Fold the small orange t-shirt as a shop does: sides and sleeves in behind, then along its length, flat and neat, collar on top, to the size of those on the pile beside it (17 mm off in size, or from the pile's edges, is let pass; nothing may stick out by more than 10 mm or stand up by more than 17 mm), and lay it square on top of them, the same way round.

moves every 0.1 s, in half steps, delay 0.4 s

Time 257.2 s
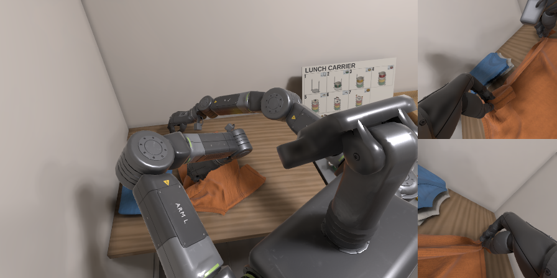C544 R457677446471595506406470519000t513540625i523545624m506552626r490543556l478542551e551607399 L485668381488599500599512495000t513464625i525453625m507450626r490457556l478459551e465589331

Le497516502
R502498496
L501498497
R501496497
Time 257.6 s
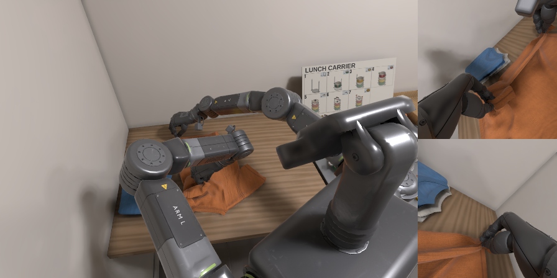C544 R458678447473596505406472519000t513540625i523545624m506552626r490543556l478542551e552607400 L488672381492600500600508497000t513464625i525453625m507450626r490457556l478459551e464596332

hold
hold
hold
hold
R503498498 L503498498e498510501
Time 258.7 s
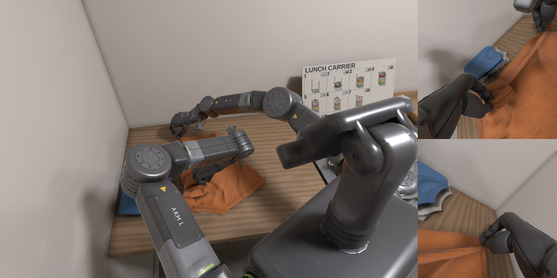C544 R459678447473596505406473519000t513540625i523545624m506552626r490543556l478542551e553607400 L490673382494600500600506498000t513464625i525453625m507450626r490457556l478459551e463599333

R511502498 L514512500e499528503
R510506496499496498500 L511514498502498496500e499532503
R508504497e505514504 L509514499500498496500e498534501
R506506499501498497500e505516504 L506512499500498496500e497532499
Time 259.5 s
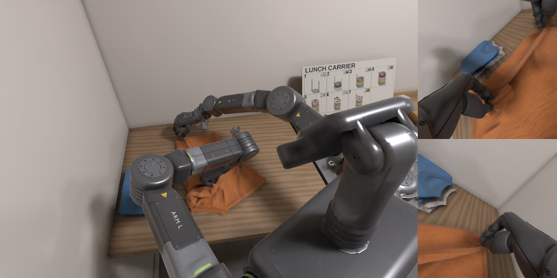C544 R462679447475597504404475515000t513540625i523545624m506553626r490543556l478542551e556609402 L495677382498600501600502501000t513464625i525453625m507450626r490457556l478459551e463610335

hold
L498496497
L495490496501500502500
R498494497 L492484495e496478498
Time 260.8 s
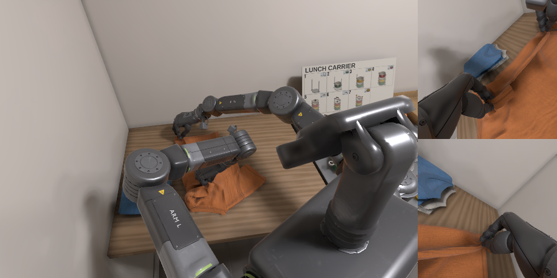C544 R461678447474596504405473515000t513540625i523545624m506553626r490543556l478542551e558611403 L491672381495600500600505500000t513464625i525453625m507450626r490457556l478459551e462602333

R480492494501502506500 L441484485500506514500
R478498495501502506500 L445494487501504513500
R478498495501502506500 L450500488500504512500
R481500495501502506500 L453504489501504509500
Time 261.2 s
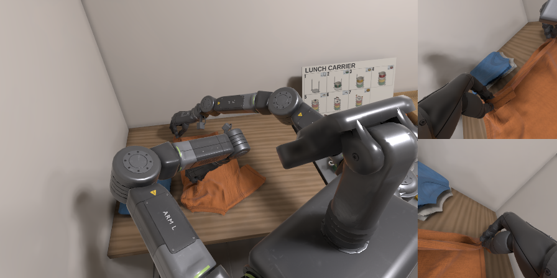C544 R458677446471596505406471516000t513540625i523545624m506552626r490543556l478542551e557611403 L482666379488599501599512496000t513464625i525453625m507450626r490457556l478459551e458597329

R483502496 L459506490501504509500
R485502495502502503500 L464508492e486494485
R488500496502502503500 L474508492501502506500e493498493
R493498497 L485504495
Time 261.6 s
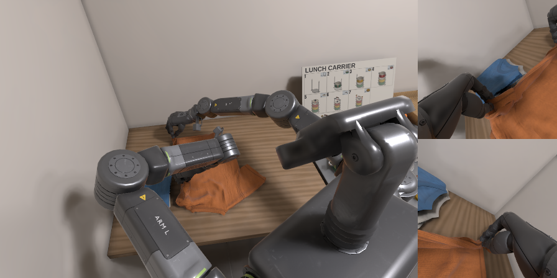C544 R454676446468595506407467517000t513540625i523545624m506552626r490543556l478542551e555614402 L471664377479598502598521493000t513464625i525453625m507450626r490457556l478459551e453594324

R499500498
hold
hold
hold
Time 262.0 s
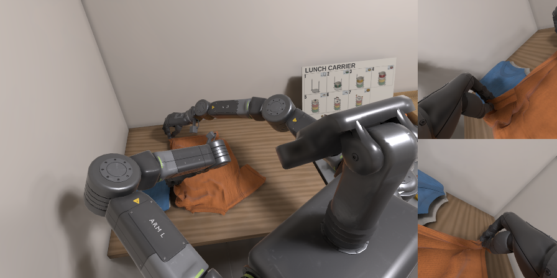C544 R451677445466594507408465518000t513540625i523545624m506552626r490543556l478542551e552616400 L464666375475597503596525491000t514464625i525453625m507450626r490457556l478459551e450594321

hold
hold
R503496498
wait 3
L494494501
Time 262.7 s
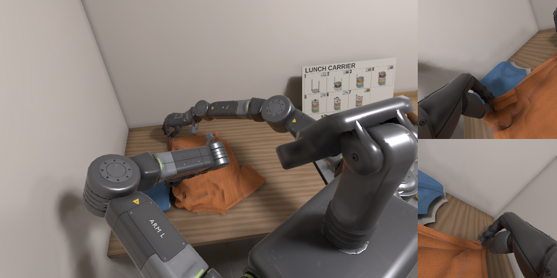C544 R450677445465593507408464519000t513540625i523545624m506552626r490543556l478542551e552616400 L463666375474597503596526491000t514464625i525453625m507450626r490457556l478459551e450594321

R499498498499500503500 L490490506
L483486511501498502500
R497498499499500503500 L481486514500498504500
R497496499502500503500 L476488515501496506500
R497498499 L476490515501496506500
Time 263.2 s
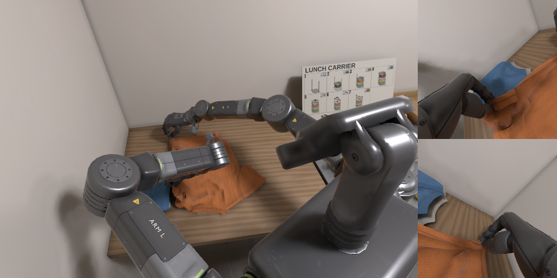C544 R450677445465593507408464519000t513540625i523545624m506552626r490543556l478542551e552616401 L463666375474597503596526491000t514464625i525453625m507450626r490457556l478459551e450594321

R497498499502500503500 L477494512501498506500
R497498499 L479496511500498504500
R496498498499500503500 L482498509500498504500
L485498507
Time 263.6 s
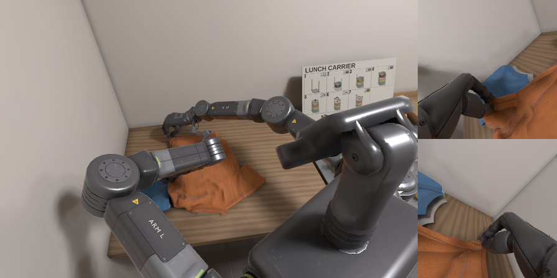C544 R450677446464593507409463519000t513540625i523545624m506552626r490543556l478542551e552618400 L459664378472596503596528492000t514464625i525453625m507450626r490457556l478459551e450593320

R499498498 L492498503499500503500
hold
hold
hold
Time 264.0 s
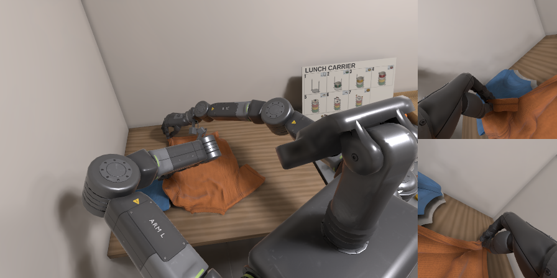C544 R449677446462592508410461519000t513540625i523545624m506552626r490543556l478542551e552619400 L454664380469595502595531494000t513464625i525453625m507450627r490457556l478459551e450594321

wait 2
R503496498 L507496500501500497500
R505494497 L514494500
R508494497501500497500 L522492501501498494500
R509494499 L527492502500498493500e512492509
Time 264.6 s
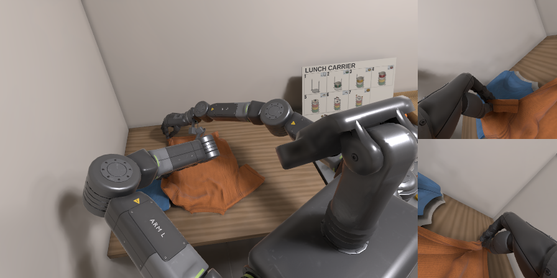C544 R448677446462592507410461519000t513540625i523545624m506552626r490543556l478542551e551620400 L453664381468595502594532494000t513464625i525453625m507450627r490457556l478459551e450594321

R512492500500500496500 L530492503499498491500e512492509
R512492500 L533492503499498491500e510498508
R513494499500498496500 L535494504498498489500e509508511
R512496500500498496500 L539494506500498488500e513506513
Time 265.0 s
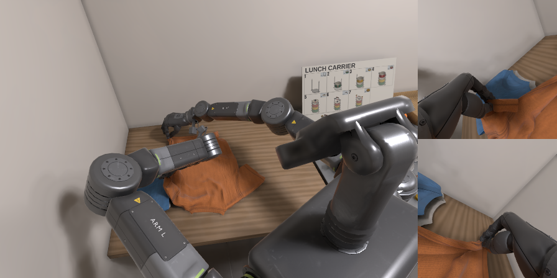C544 R449677446463592508409462519000t513540625i523545624m506552626r490543556l478542551e552619400 L456663381470595502595530495000t513464625i525453625m507450627r490457556l478459551e450594321

R513496499500500496500 L542496507500498488500
R513498499500500496500 L545500505500498488500
R516498499500498496500 L548506506500496488500
R516500499500496496500 L548510506500494488500
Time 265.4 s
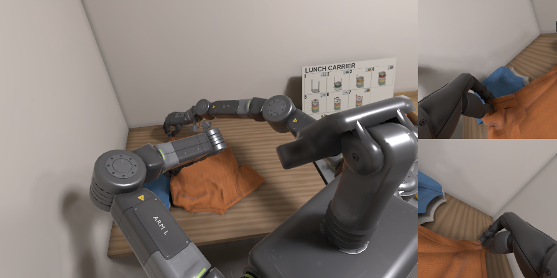C544 R451676446465593507408464518000t513540625i523545624m506552626r490543556l478542551e553617401 L462662382476597501597524495000t513464625i525453625m507450626r490457556l478459551e452593323

R514500500500498496500 L544514506501496490500
R513502499500498496500 L541516505499496491500
R512502497500498496500 L537520503499498491500
R512504497500498496500e505510504 L536524501499498491500
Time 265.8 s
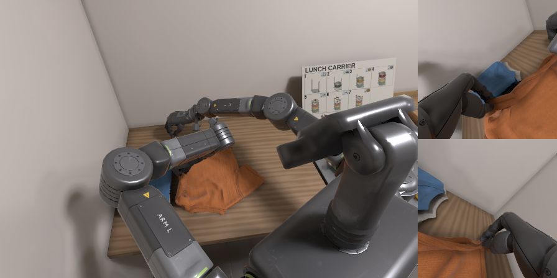C544 R453676447467594507407467518000t513540625i523545624m506552626r490543556l478542551e554615401 L470662384483599501598517497000t513464625i525453625m507450626r490457556l478459551e455594326

R511504498500498496500e504514502 L530528503501498490500
R511506498500498496500e502514503 L527530502501498490500
R509504499500496496500 L520528502502498492500e508516509
R508506497 L516528499500498493500
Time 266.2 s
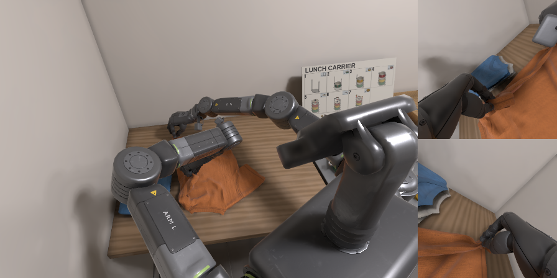C544 R456677447470595506406470516000t513540625i523545624m506552626r490543556l478542551e555614402 L479666385490599500599510500000t513464625i525453625m507450626r490457556l478459551e459598330

R506504499499498498500 L512524500501498494500
R507506496499498498500 L511524498499498494500
R505504497 L506522499500498496500
R505502497 L503518498500498496500
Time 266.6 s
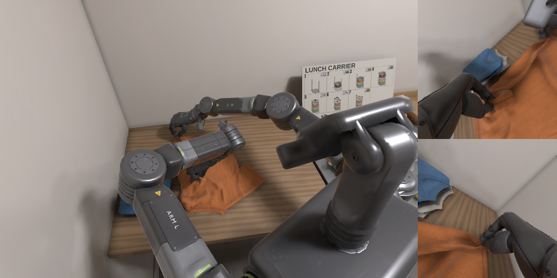C544 R458679448473596505405472515000t513540625i523545624m506553626r490543556l478542551e556616403 L484673386496600500600504501000t513464625i525453625m507450626r490457556l478459551e460602332

R503500498
L501502497
hold
hold
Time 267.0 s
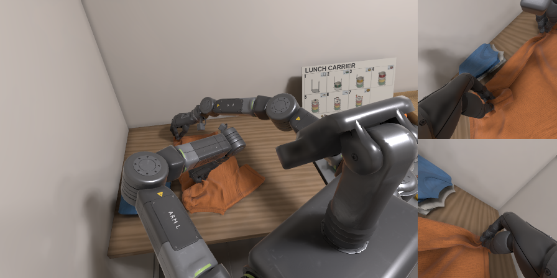C544 R459680447474596504405473514000t513540625i523545624m506553626r490543556l478542551e556617403 L486677386499600500600501503000t513464625i525453625m507450626r490457556l478459551e461605333

R501496497502496499500 L501498497500496500500
R502498496502492499500 L501498497500492500500
R505498497502488499500 L503498498500488500500
R505498497499488498500 L503498498500486500500
R508496497499486498500 L503500498500482500500
R507498496500484500500 L502500496502482499500e506518506
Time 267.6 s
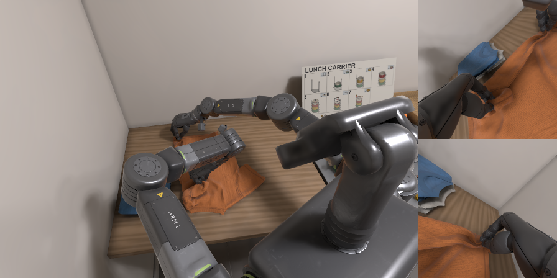C544 R459681448474596504405473513000t513540625i523545624m506553626r490543556l478542551e556617403 L486678386500600500600500504000t513464625i525453625m507450626r490457556l478459551e461606333

R508498497500484500500 L502498496502482499500
R507498496500484500500 L502498496500482500500e505526504
R505496497500486500500 L501498497501484502500
R505496497500490500500 L501500497500488500500e504528502
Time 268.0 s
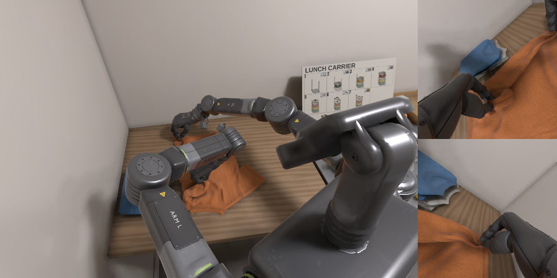C544 R460681447474597502404474506000t513540625i523545624m506553626r490543556l478542551e555620402 L487678386500600500599500513000t513464625i525453625m507450626r490457556l478459551e462608334

Re478516480
R503498493e500500500 L499498498500498500500
R505496497502500499500e509494506
R504496495e499502498
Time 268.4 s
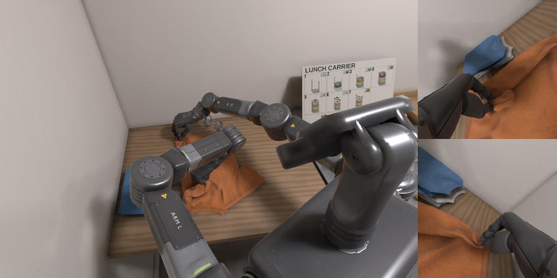C544 R461681448474597499403474496000t513540625i523545624m506553626r490543556l478542551e550624398 L487679386500600500597500524000t513464625i525453625m507450626r490457556l478459551e463612335

Re499504498 L501498497
hold
hold
hold
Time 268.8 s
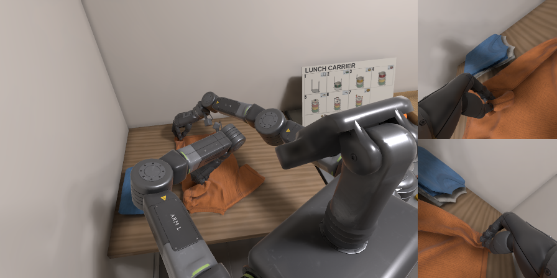C544 R462681448475597498403475494000t513540625i523545624m506553626r490543556l478542551e547626396 L487679386500600500596500527000t513464625i525453625m507450626r490457556l478459551e463614335

Lt504479492i496506497m498510494r500500501l500500501e499510498
Re499500498 Lt503492496i499496500m499498497r500500503l501501503
Lt502506499i500484502m500485499r500502508l501502507e496518498
Lt502512500i501482501m501482499r500501506l500502504
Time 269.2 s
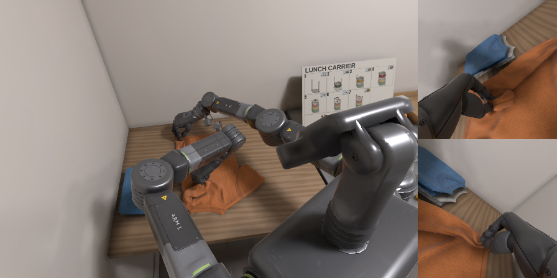C544 R462681448475597499403475494000t513540625i523545624m506553626r490543556l478542551e547626396 L487679386500600500596500527000t513464625i525453625m507450626r490457556l478459551e463614335

Lt501515501i499481500m500483500
L501496497t500509501i499489499m500492500r500500502l500500502
L501492497t500503500i499496499r500500502
L502486499
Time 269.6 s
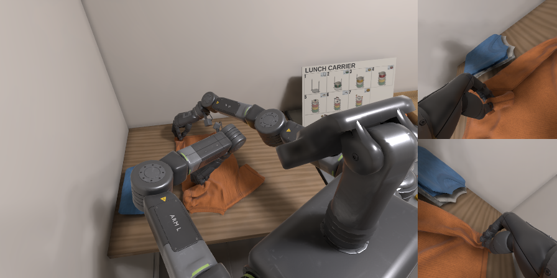C544 R461681448475597499403475494000t513540625i523545624m506553626r490543556l478542551e547626396 L487679386500600500596500527000t513463624i524450625m506448625r490458558l478459553e463615335

L503480498t500499500i500501500r500500502l501500502
L503476498498502501500r500501501
L503474498
L503472498499504503500
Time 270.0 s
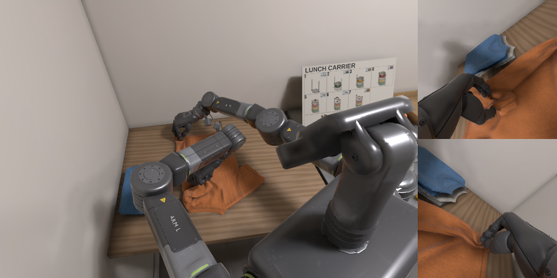C544 R462681448475597499403475494000t513540625i523545624m506553626r490543556l478542551e548626396 L487679386500600500596500527031t515476624i524430625m506430625r490459564l478461557e463616334

L501472490500506504500
L500470481500508504500e491470494
Re498504497 L495470470500510504500e485454488
L495470461499514503500e482442483
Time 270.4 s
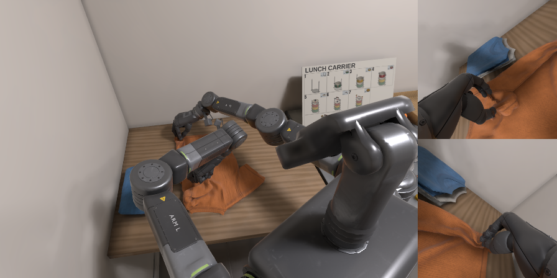C544 R462681448475597499403475494000t513540625i523545624m506553626r490543556l478542551e548626396 L488675386499600499597501526030t515476624i524431625m506430625r490459566l479461559e463614335

L494474452499516503500e479442478
L496482451499516503500e481446477
Re501498502 L494490452498516501500e484450477
L493496455498514501500e486450478
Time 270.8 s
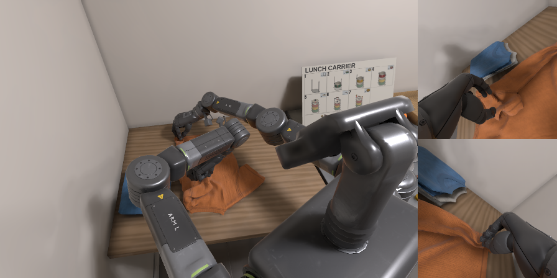C544 R462681448475597499403475494000t513540625i523545624m506553626r490543556l478542551e548626397 L488669384497600500598503521030t515476624i524431625m506430625r490460566l479461559e462609334

L493500455500514500500e488456477
L495502454500514500500e484470477
L493506450500514500500e478484476
L492510453499512498500
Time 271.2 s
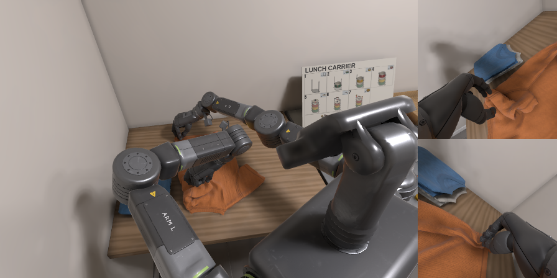C544 R461681447475597499403475494000t513540625i523545624m506553626r490543556l478542551e546627395 L487666375495600500599505510030t515476624i524431625m506430625r490460566l479461559e458598329

L494508468499508498500
hold
hold
hold
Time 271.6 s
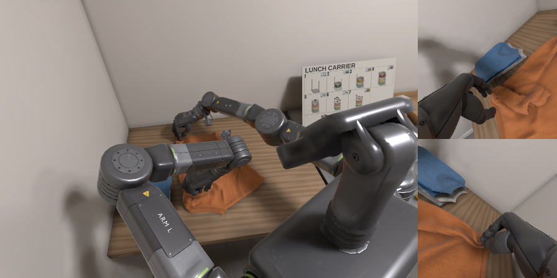C544 R462681448475597499403475494000t513540625i523545624m506553626r490543556l478542551e547626396 L486666368495600500600505502030t515476624i524431625m506430625r490460566l479461559e455591325

hold
hold
L501506497
L503514498501500502500
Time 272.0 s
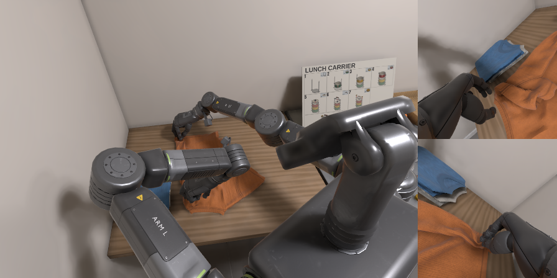C544 R462681448475597499403475494000t513540625i523545624m506553626r490543556l478542551e547626396 L485668363495600500600505497030t515476624i524431625m506430625r490460566l479461559e453591323

L503526498
L503532498498498501500
L503538498498496501500
L505540497
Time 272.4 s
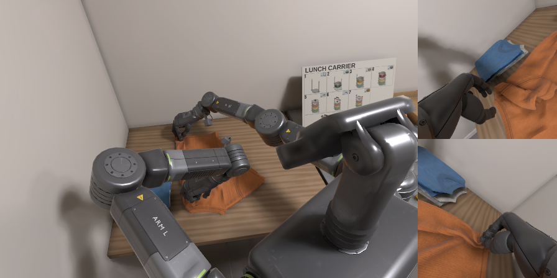C544 R462681448475597499403475494000t513540625i523545624m506553626r490543556l478542551e547626396 L485669363495600500600505498030t515476624i524431625m506430625r490460566l479461559e453591323

L505540497
L502538496500498500500
L503530498
L503524498500498500500
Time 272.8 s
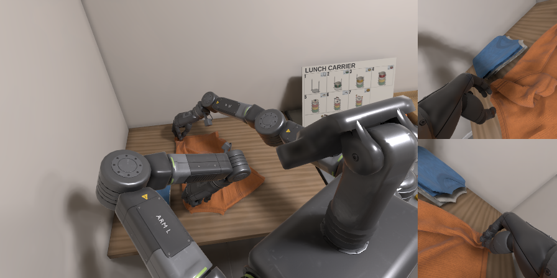C544 R462681448475597499403475494000t513540625i523545624m506553626r490543556l478542551e547626396 L486675363495600499600505499030t515476624i524431625m506430625r490460566l479461559e454595325

hold
hold
hold
hold
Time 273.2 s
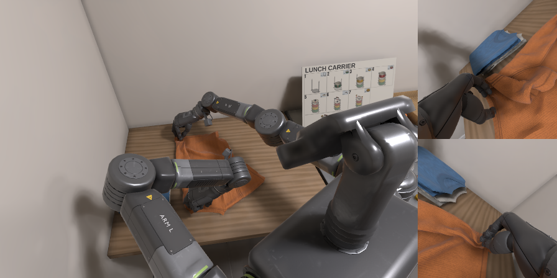C544 R462681448475597499403475494000t513540625i523545624m506553626r490543556l478542551e547626396 L486682363495600499600505500030t515476624i524431625m506430625r490460566l479461559e455601327

L501500497
hold
L501502497
L499502498
hold
L500502500
hold
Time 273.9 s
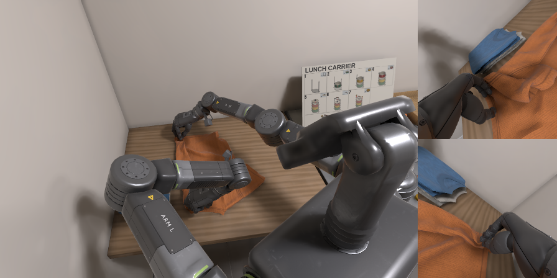C544 R462681448475597499403475494000t513540625i523545624m506553626r490543556l478542551e547626396 L486684362494600499600506500030t515476624i524431625m506430625r490460566l479461559e455602328

L501502497
L501502497
hold
L500502493
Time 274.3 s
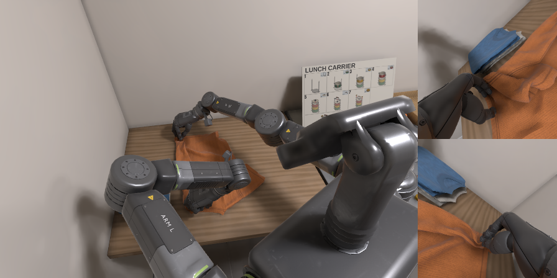C544 R462681448475597499403475494000t513540625i523545624m506553626r490543556l478542551e547626396 L486684363494600499600506500030t515476624i524431625m506430625r490460566l479461559e455603328

L502502487
L501502483
L503500482
L502500480t499501500
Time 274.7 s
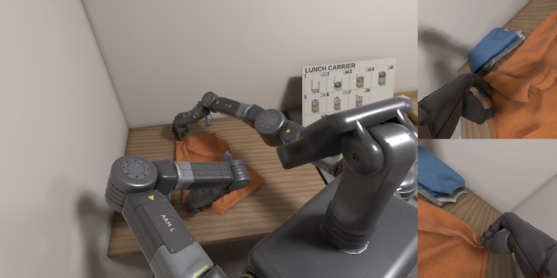C544 R462681448475597499403475494000t513540625i523545624m506553626r490543556l478542551e547626396 L486685363494600499600506500030t515476624i524431625m506430625r490460566l479461559e455603328

L503502482
L503502482
L503500482t498502500
L502500480
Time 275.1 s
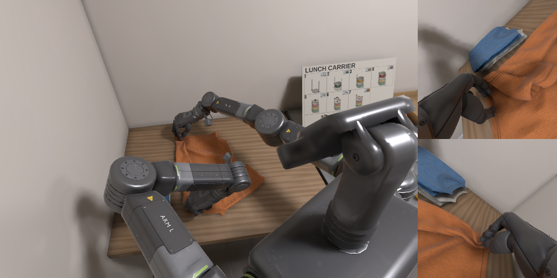C544 R462681448475597499403475494000t513540625i523545624m506553626r490543556l478542551e547626396 L486685361495600500600505501029t516475624i524431625m506430625r490460566l479461559e454603328

L500500481
L501502483i500499501
L503500482t498502501
L503500482
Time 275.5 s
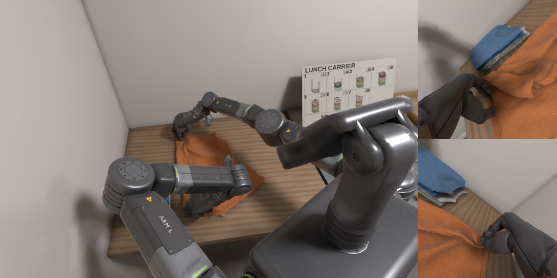C544 R462681448475597499403475494000t513540625i523545624m506553626r490543556l478542551e547626396 L487685358495600500600505500029t516474624i524431625m506430625r490460566l479461559e454603327

L502502480
L502502480
L502502480i500501499
hold
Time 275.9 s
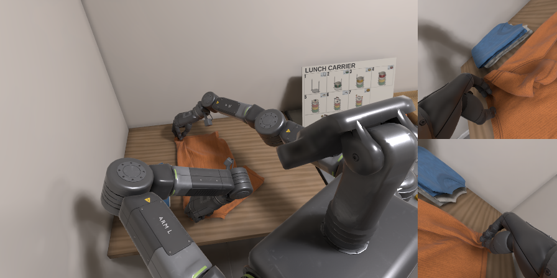C544 R462681448475597499403475494000t513540625i523545624m506553626r490543556l478542551e547626396 L487685355495600500600505500030t515475624i524430626m506430625r490460566l479461559e453603327

hold
hold
hold
Li499500500
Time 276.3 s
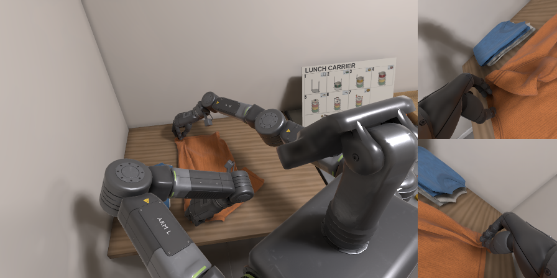C544 R462681448475597499403475494000t513540625i523545624m506553626r490543556l478542551e547626396 L487685352495600500600505501030t515476625i524430626m506430625r490460566l479461559e452603326

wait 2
L500502496500500500500t498502499
L500500496500500496500
L500500496500500493500
L501500497501500490500t499500500i500499500
L499500498500500493500t501492499i500503500m500503499r500500499l500500499
L499502498500500493500t502484497i500506499m500507498r500500497l500500497
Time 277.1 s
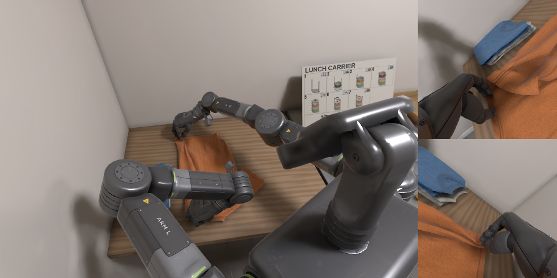C544 R462681448475597499403475494000t513540625i523545624m506553626r490543556l478542551e547626396 L487685352495600500600505501030t515476624i523431625m506430625r490460566l479461559e452603326

L501502497t503481495i499509498m499509497
L501500497501498497500t502488497m500506498r500500497
L502500496499496498500t499512503i501495501m500494502r500500502l500500502
L502500496499494498500i501491502r500500502l500500502
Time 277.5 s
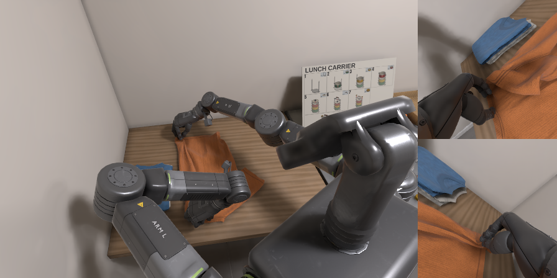C544 R461681448475597499403475494000t513540625i523545624m506553626r490543556l478542551e547626396 L487685351500600500600500501026t514473623i523431625m506432625r490460565l479461559e450604324

L501500494500490500500i502490502
L500502496500488500500t500506501i501491502r500500502l500500501
L499502494500486500500
L500502493500484500500
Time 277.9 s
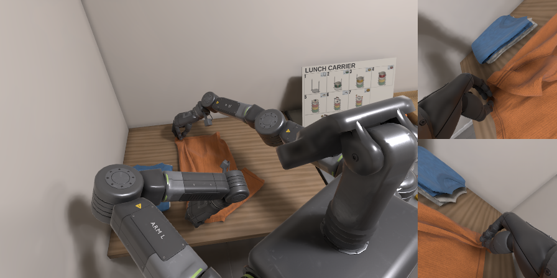C544 R462681448475597499403475494000t513540625i523545624m506553626r490543556l478542551e547626396 L488685351502600500600498502015t516466622i523436624m506435624r490460564l479461558e449604323

L499502491500482500500i500494501
L502502492499480498500
L502502492499478498500i500496501
L499502494499480498500i500498501
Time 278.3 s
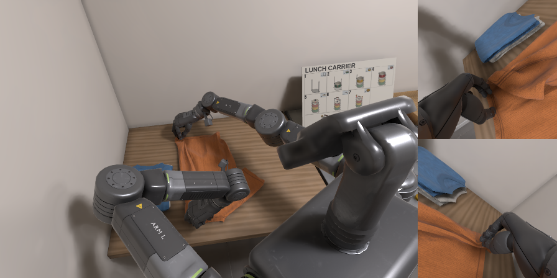C544 R462681448475597499403475494000t513540625i523545624m506553626r490543556l478542551e547626396 L488685351502600501599498510030t515475624i524430625m506431625r490460566l478461559e449604323

hold
Li499500500
Li499499500
Li499499500
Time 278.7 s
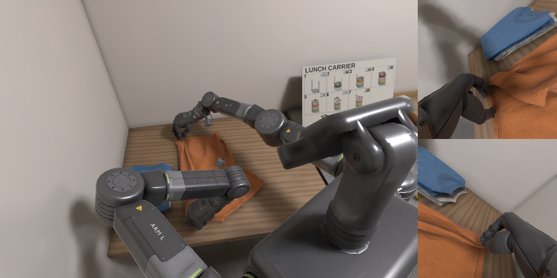C544 R462681448475597499403475494000t513540625i523545624m506553626r490543556l478542551e547626396 L488685350502600501597498523032t515476624i525427626m506430625r490460566l478461559e449607323

L500502496i499500500
Le491544489
Li499500500e493552488
hold
Li500501500
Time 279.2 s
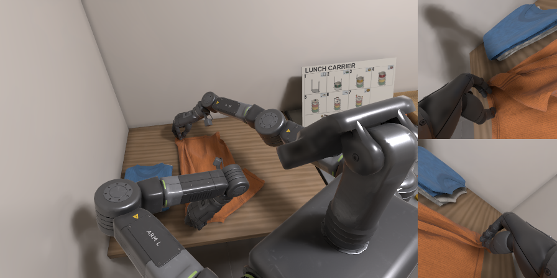C544 R462681448475597499403475494000t513540625i523545624m506553626r490543556l478542551e547626396 L487685350502600501597498526031t515476624i524429626m506431625r490460566l478461559e447615322

hold
hold
Rt508541476i495486492m498480487r500500501 L501500497
Rt505520490i499500498m499494494r500499504l501498502 L502496496
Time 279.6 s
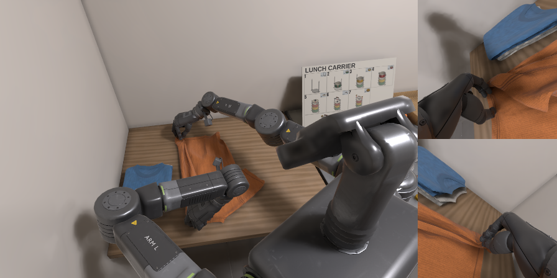C544 R461681448475597499403475494000t513540625i523545624m506553626r490543556l478542551e547626396 L487685350502600501597498526031t515476624i523430625m506431625r490460566l478461559e446621320

Rt503494499i501517502m500510499r500498508l501498506 L502492496498500501500
R504496495499502503500t502483500i501518501m500515500r500498505l501498508 L502488496e503486505
Rt502480500i501520500m501516501 L502486499499502503500e503480505
Rt500485501i499513500m500510501r500500502 L502484499499504503500e502478503
R502496496500502500500t500495500i500506500m500503500l500500501 L503484498e503478505
